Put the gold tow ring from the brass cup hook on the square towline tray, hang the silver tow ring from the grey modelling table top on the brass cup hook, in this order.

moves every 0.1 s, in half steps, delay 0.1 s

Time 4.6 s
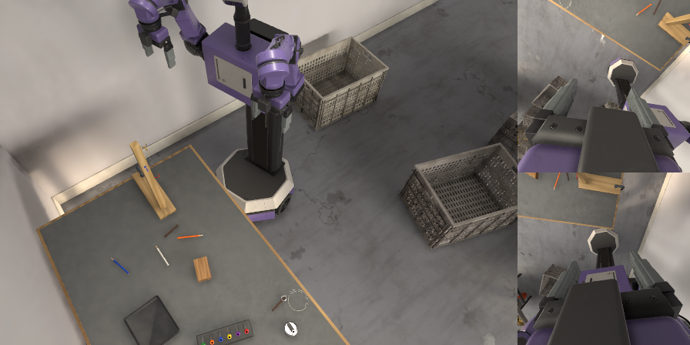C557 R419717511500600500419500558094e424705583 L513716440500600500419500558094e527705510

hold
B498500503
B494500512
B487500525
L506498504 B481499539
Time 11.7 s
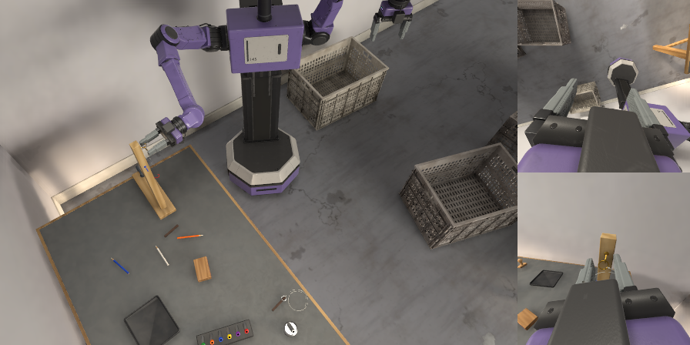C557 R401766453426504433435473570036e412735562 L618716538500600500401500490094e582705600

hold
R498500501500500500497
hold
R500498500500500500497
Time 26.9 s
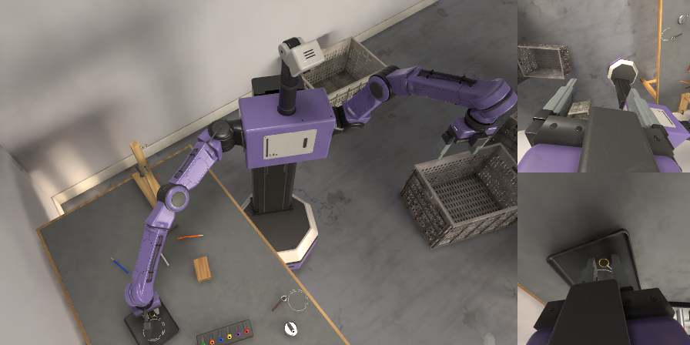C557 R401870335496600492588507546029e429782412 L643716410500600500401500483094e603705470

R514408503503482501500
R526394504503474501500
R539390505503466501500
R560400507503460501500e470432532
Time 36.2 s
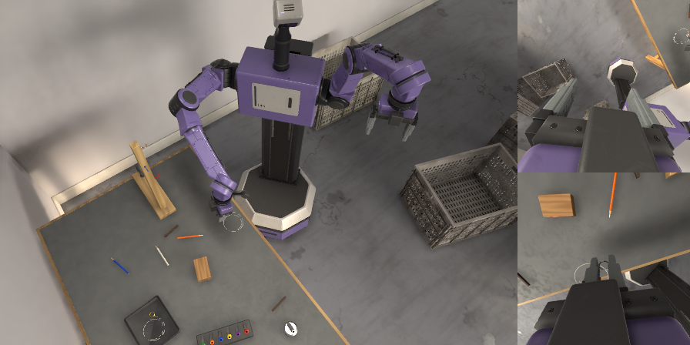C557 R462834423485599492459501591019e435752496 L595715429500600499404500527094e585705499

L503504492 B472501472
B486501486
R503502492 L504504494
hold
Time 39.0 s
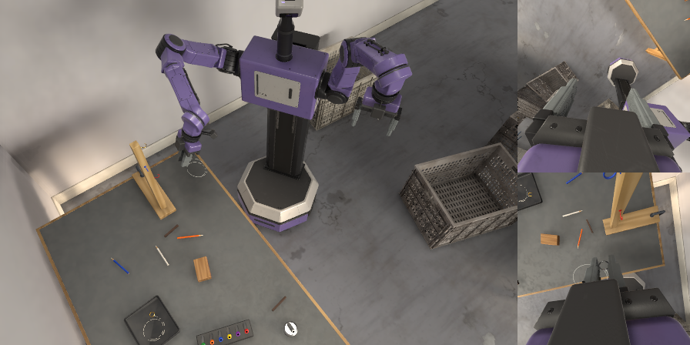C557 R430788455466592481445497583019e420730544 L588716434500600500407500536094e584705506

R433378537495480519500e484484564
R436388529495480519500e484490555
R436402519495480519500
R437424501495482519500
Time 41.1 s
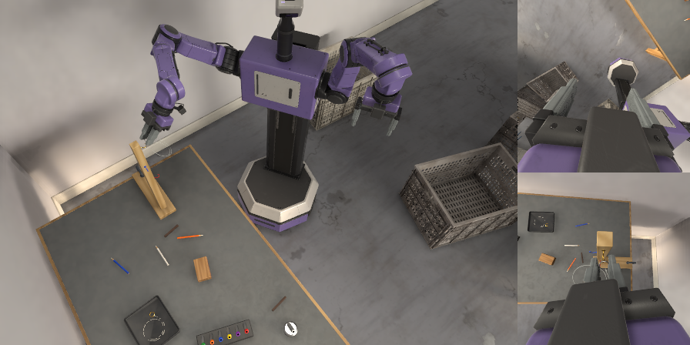C557 R404759455448579466429482568019e415729555 L588716434500600500407500536094e584705506

R491516495e495508493
R495514498
R497514497501500502500
R497514499498500505500
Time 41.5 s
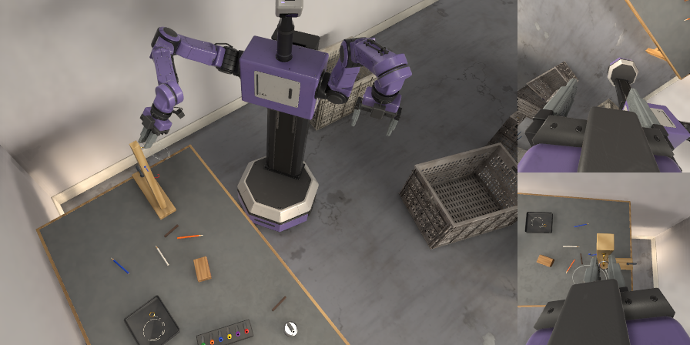C557 R402762454448579467429482568019e415731554 L588716434500600500407500536094e584705506

R499514498494500511500
R499510498486500519500
R497508499481500526500
R497506499476500530500
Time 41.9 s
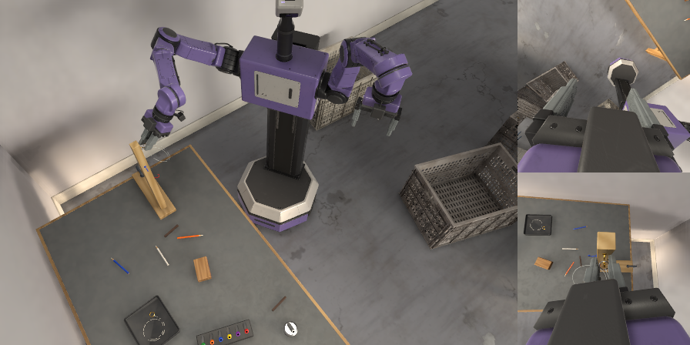C557 R402764454444575465430480569019e414731554 L588716434500600500407500536094e584705506

R497504499474500535500
R499504498473500538500e488508514
R497504497471500539500
R497502497471500539500
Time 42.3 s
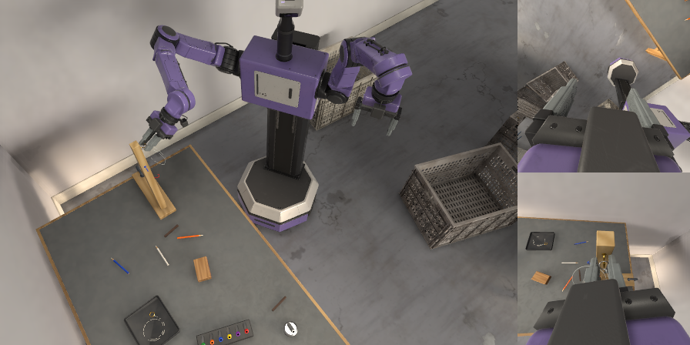C557 R401765453432559456434477572019e413732557 L588716434500600500407500536094e584705506

R497502499471500539500
R499502498472500540500
R500502500472498540500
R502502499472498540500
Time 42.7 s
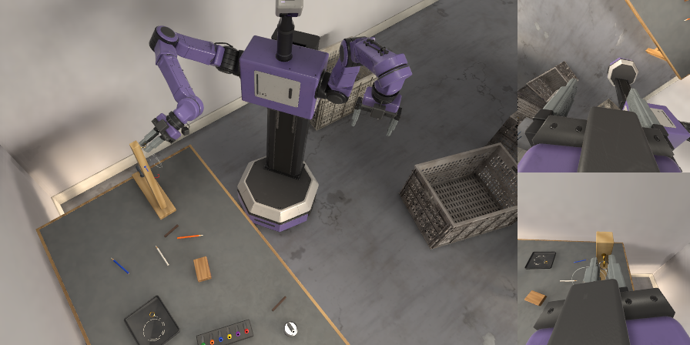C557 R401765453423539450439476575019e412733558 L588716434500600500407500536094e583705506

R502502499473498538500e499514483
R502502499476500530500
R502502499482500523500
hold
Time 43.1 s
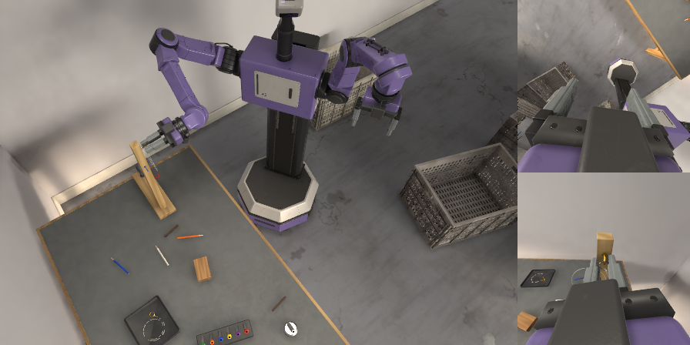C557 R401766453417512445444475579019e411734555 L588716434500600500407500536094e584705506

hold
hold
hold
hold
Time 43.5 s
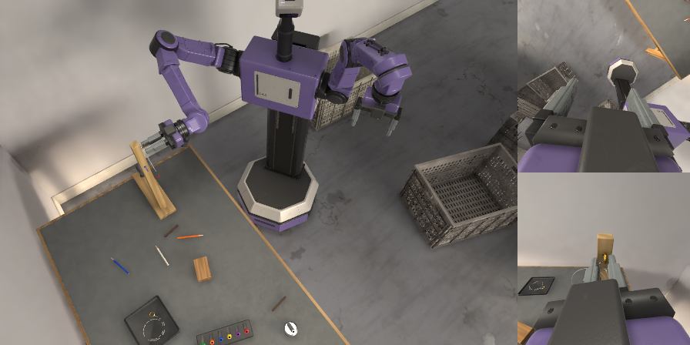C557 R401766453417504445445476580019e412735554 L588716434500600500407500536094e584705506

R500500500500500500521
hold
R498500501
hold
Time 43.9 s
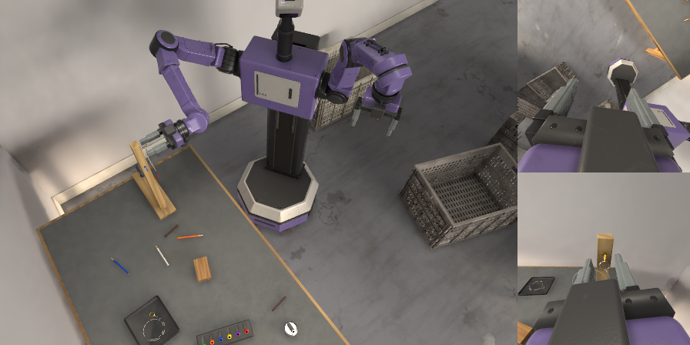C557 R401766453417504445445476580040e412735554 L588716434500600500407500536094e584705506

hold
R504500505
R513500510500500500508
R526500519
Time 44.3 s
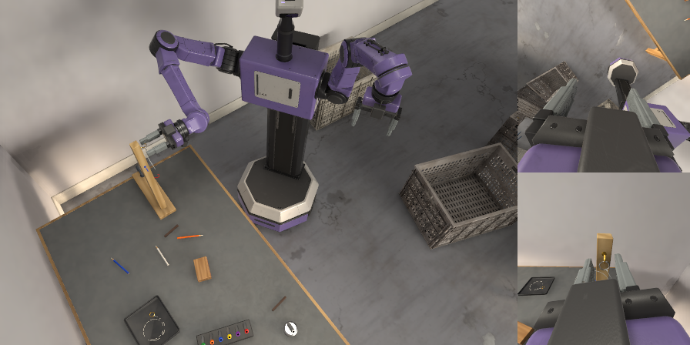C557 R401766453417504445445476580043e412735554 L588716434500600500407500536094e584705506

R540498528500500500509
R554498540
R566498548500500500507
R566500548e507488501
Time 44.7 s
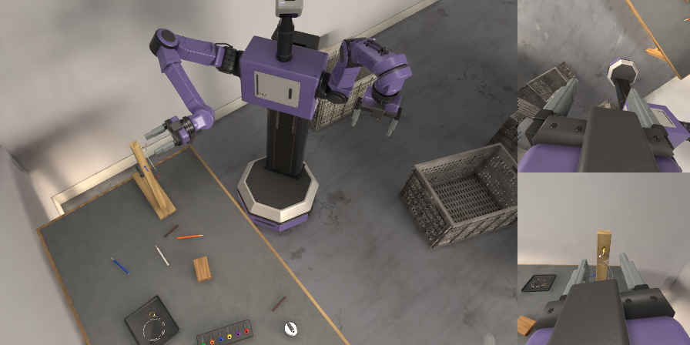C557 R407766458417504444445476580064e412734555 L588716434500600500407500536094e584705506

R560500544e508488499
R545500535e507492497
R532500523
R517500514
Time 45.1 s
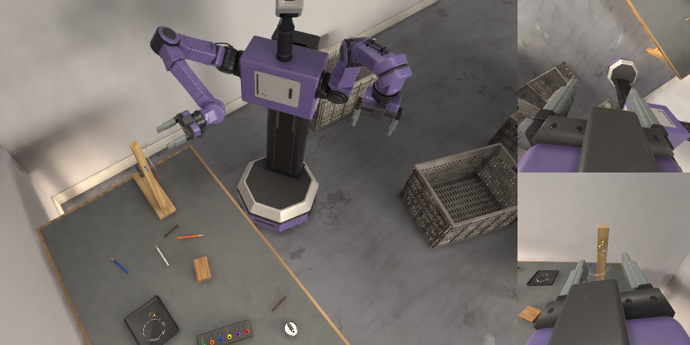C557 R417766464417504444445476580064e413732555 L588716434500600500407500536094e584705506

R507500506500500500503
hold
R500500500
hold
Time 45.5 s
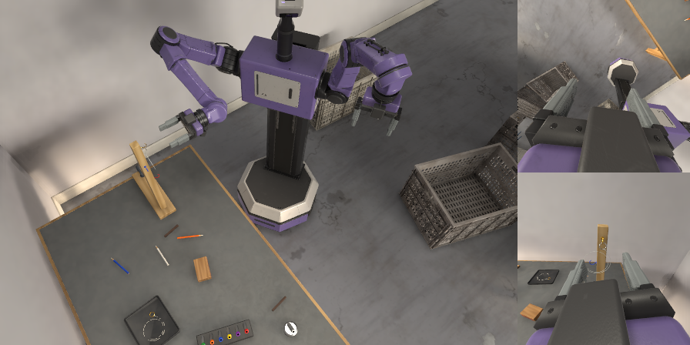C557 R418766465417504444445476580067e413732555 L588716434500600500407500536094e584705506

hold
hold
hold
hold
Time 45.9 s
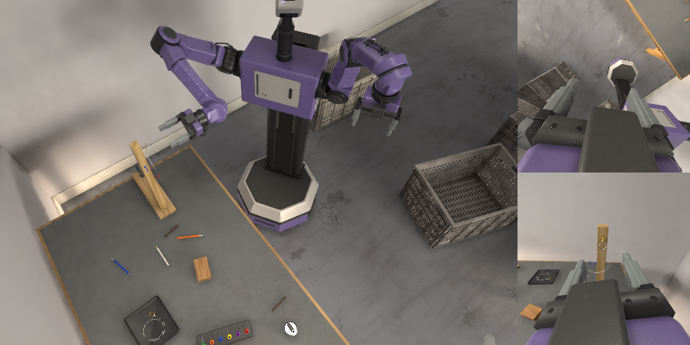C557 R418766465417504444445476580067e413732555 L588716434500600500407500536094e584705506

hold
hold
hold
hold
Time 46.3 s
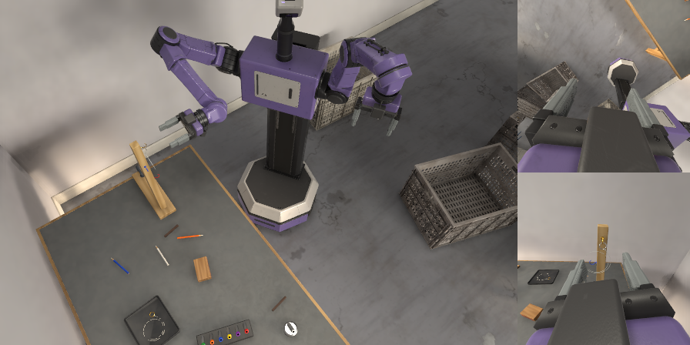C557 R418766465417504444445476580067e413732555 L588716434500600500407500536094e584705506

done
